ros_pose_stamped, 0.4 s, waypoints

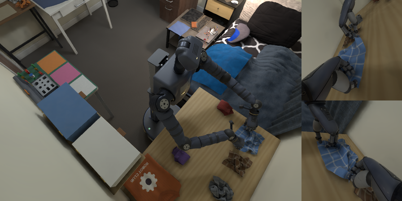R 633 13 33, 8 3 -100, 92 37 9, 0, tips 19 49 121, 18 61 126, 4 52 123, -13 52 122, -28 53 109. L 652 197 -3, 10 -7 -99, -47 88 -11, 18, tips 15 -30 124, 21 -62 125, 4 -63 125, -13 -60 122, -28 -62 109. Base. Camera 301 -566 1310, -29 33 -90, 79 62 -3
right_pose: {position: {x: 0.6328, y: 0.0127, z: 0.0332}, orientation: {x: 0.558, y: 0.828, z: 0.036, w: 0.026}}
right_gripper: {position: 0.0000}
right_thumb: {thumb_x: 0.0187, thumb_y: 0.0487, thumb_z: 0.1211}
right_index: {index_x: 0.0182, index_y: 0.0614, index_z: 0.1261}
right_middle: {middle_x: 0.0043, middle_y: 0.0516, middle_z: 0.1227}
right_ring: {ring_x: -0.0127, ring_y: 0.0517, ring_z: 0.1216}
right_little: {little_x: -0.0277, little_y: 0.0534, little_z: 0.1093}
left_pose: {position: {x: 0.6519, y: 0.1967, z: -0.0035}, orientation: {x: -0.243, y: 0.968, z: -0.044, w: 0.042}}
left_gripper: {position: 0.0181}
left_thumb: {thumb_x: 0.0154, thumb_y: -0.0297, thumb_z: 0.1238}
left_index: {index_x: 0.0211, index_y: -0.0622, index_z: 0.1253}
left_middle: {middle_x: 0.0041, middle_y: -0.0635, middle_z: 0.1254}
left_ring: {ring_x: -0.0126, ring_y: -0.0600, ring_z: 0.1217}
left_little: {little_x: -0.0278, little_y: -0.0622, little_z: 0.1094}
base: {forward: 0.0000, left: 0.0000, turn_left: 0.000}

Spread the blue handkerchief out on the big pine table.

right_pose: {position: {x: 0.6339, y: 0.0129, z: 0.0322}, orientation: {x: 0.558, y: 0.828, z: 0.035, w: 0.025}}
right_thumb: {thumb_x: 0.0191, thumb_y: 0.0707, thumb_z: 0.1078}
right_index: {index_x: 0.0197, index_y: 0.0398, index_z: 0.1178}
right_middle: {middle_x: 0.0044, middle_y: 0.0498, middle_z: 0.1212}
right_ring: {ring_x: -0.0127, ring_y: 0.0516, ring_z: 0.1217}
right_little: {little_x: -0.0276, little_y: 0.0534, little_z: 0.1093}
left_pose: {position: {x: 0.6523, y: 0.1954, z: -0.0090}, orientation: {x: -0.245, y: 0.966, z: -0.067, w: 0.045}}
left_gripper: {position: 0.0050}
left_thumb: {thumb_x: 0.0158, thumb_y: -0.0394, thumb_z: 0.1226}
left_index: {index_x: 0.0204, index_y: -0.0569, index_z: 0.1246}
left_middle: {middle_x: 0.0041, middle_y: -0.0612, middle_z: 0.1246}
left_ring: {ring_x: -0.0126, ring_y: -0.0563, ring_z: 0.1217}
left_little: {little_x: -0.0279, little_y: -0.0584, little_z: 0.1094}
base: {forward: 0.0000, left: 0.0000, turn_left: -0.001}
